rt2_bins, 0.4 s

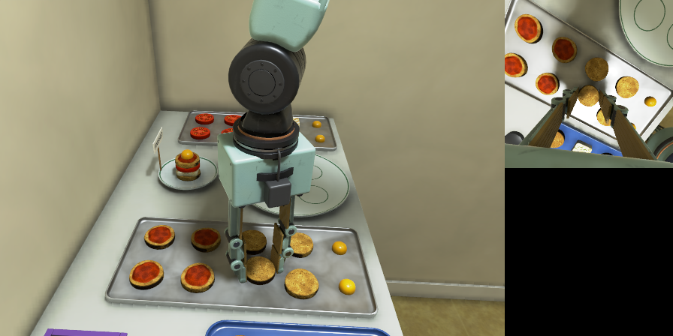R 612 -112 30, -1 0 -100, -93 -37 0, 54. Camera 621 340 521, 2 -83 -55, -100 -4 3

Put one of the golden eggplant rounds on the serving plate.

0 128 123 145 128 128 126 179
